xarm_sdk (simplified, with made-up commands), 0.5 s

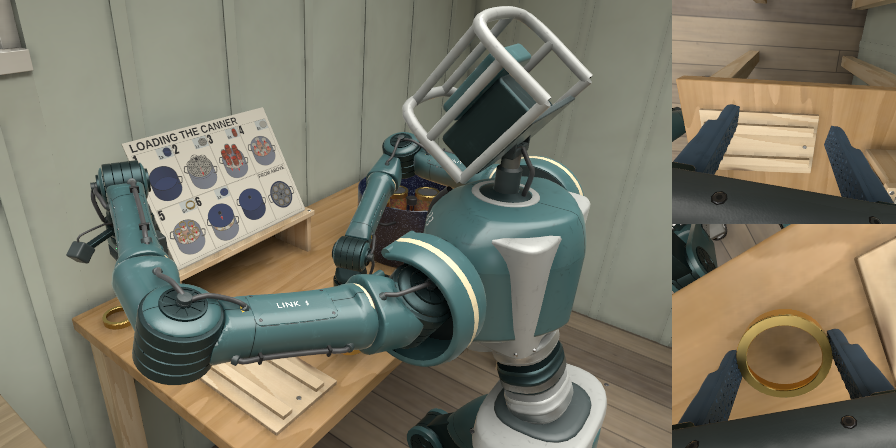R 293 44 43, 0 0 -100, 24 97 0, 72. L 440 399 260, 0 0 -100, 99 -17 0, 74. Base. Camera -247 755 765, 56 -69 -45, -77 -64 1
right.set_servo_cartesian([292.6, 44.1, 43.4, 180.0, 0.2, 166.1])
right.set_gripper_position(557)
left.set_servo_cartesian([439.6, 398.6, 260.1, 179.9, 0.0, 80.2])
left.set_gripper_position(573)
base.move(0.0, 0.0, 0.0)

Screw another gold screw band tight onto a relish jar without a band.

right.set_servo_cartesian([336.7, -59.8, 114.1, 179.9, -0.4, 205.3])
right.set_gripper_position(476)
left.set_servo_cartesian([439.6, 398.3, 260.5, 179.9, -0.1, 80.2])
base.move(0.0, -0.1, 0.0)
